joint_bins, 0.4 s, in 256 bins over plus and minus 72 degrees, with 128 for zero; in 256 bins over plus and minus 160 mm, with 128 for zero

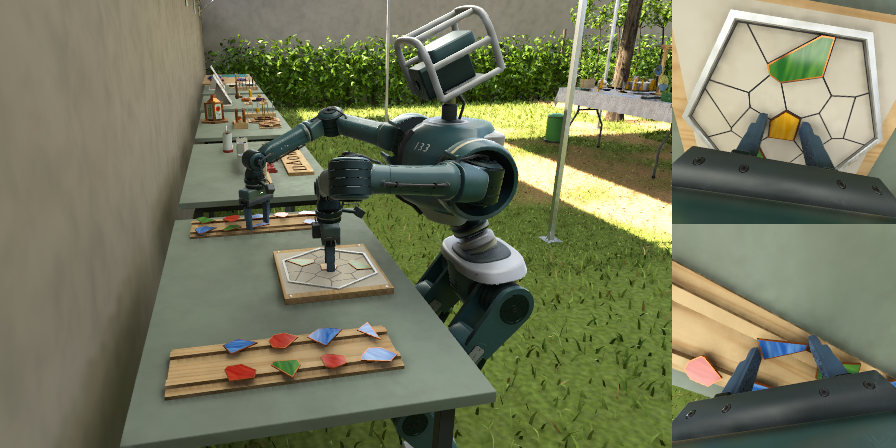R joints 104 56 -122 83 -79 71 -108, 503 -385 827, 0 0 -100, 75 66 0, 67. L joints 98 13 -109 111 -88 71 -90, 340 -7 830, -1 0 -100, 10 99 -1, 46. Torso joints 321. Base. Camera 591 1256 1400, -20 -92 -34, -98 21 -1

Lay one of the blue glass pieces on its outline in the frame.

129 128 128 128 128 129 128 119 129 128 129 128 129 129 128 99 128 128 128 128
